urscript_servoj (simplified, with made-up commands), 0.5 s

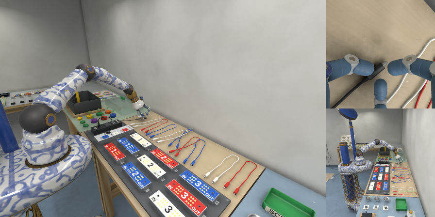R joints -41 63 -30 68 7 37 113, 694 203 22, 41 -20 -89, 0 -98 22, 21, tips 0 -19 133, 16 9 133, -16 9 133. Torso joints 570. Base. Camera 53 -718 538, 62 69 -37, 75 -66 1
servoj([-0.7173, 1.0972, -0.5167, 1.1832, 0.1170, 0.6432, 1.9674])
rq_move(217)
set_thumb([0.000, -0.019, 0.133])
set_index([0.016, 0.009, 0.133])
set_middle([-0.016, 0.009, 0.133])
set_torso([0.570])
set_base([0.000, 0.000, 0.0000])

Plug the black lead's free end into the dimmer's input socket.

servoj([-0.7313, 1.1020, -0.5242, 1.2012, 0.1146, 0.6251, 1.9772])
set_thumb([0.000, -0.019, 0.132])
set_base([0.000, 0.000, 0.0003])
